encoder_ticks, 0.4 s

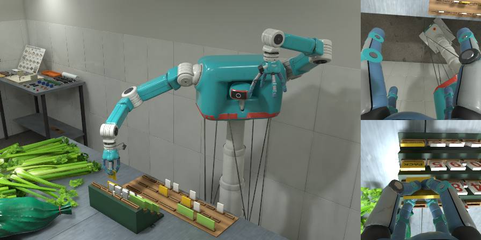R joints -29 60 16 86 67 -73 -18, 191 -670 158, 6 0 -100, 100 -5 6, 5, tips 0 -8 122, 9 0 123, 0 10 122, -10 0 122. L joints 114 27 -69 73 -67 103 -15, 419 -2 621, 0 0 -100, 0 -100 0, 126, tips 0 73 123, 73 0 123, 0 -73 123, -73 0 123. Torso joints 657. Base. Camera 1857 -574 1063, -92 13 -36, 14 99 1
1723,2726,2233,3032,2807,1223,1847,5,0,-8,122,9,0,123,0,10,122,-10,0,122,3349,2355,1268,2877,1291,3225,1872,126,0,73,123,73,0,123,0,-73,123,-73,0,123,657,0,0,2048

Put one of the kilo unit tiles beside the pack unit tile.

1813,2728,2202,2875,2822,1244,1745,0,0,19,99,-31,0,81,0,-29,83,28,0,84,3349,2355,1268,2877,1291,3226,1872,126,0,73,123,73,0,123,0,-73,123,-73,0,123,657,0,0,2048
